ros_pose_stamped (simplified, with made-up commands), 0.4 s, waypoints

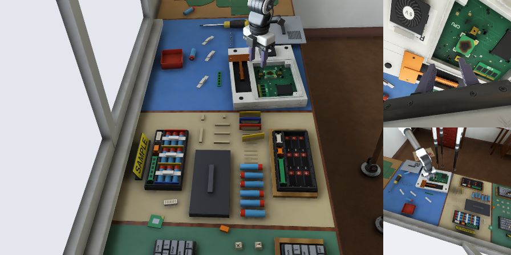R 730 8 831, 0 0 -100, -67 74 -1, 46. Base. Camera 813 1228 1679, 11 -71 -69, -99 -7 -8
pose: {position: {x: 0.7304, y: 0.0081, z: 0.8313}, orientation: {x: -0.361, y: 0.932, z: -0.002, w: 0.001}}
gripper: {position: 0.0465}
base: {forward: 0.0000, left: 0.0000, turn_left: 0.000}

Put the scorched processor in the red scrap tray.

pose: {position: {x: 0.6866, y: 0.0274, z: 0.8156}, orientation: {x: -0.047, y: 0.999, z: 0.001, w: 0.002}}
